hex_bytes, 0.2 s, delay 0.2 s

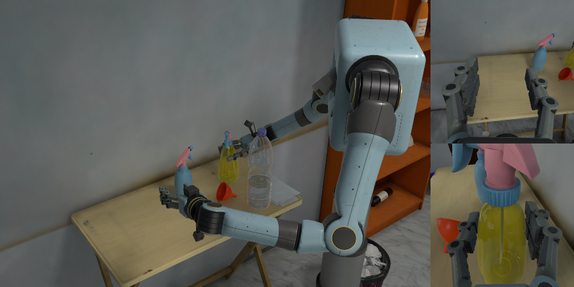R 32 1064 1770, -87 20 -44, -45 0 89, 59. L -123 837 1195, -48 22 85, 87 4 48, 62. Camera 1187, 0 50 87, 100 1 0

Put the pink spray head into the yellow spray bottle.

7F87F77FF80080080081F8008007FF80080080066B
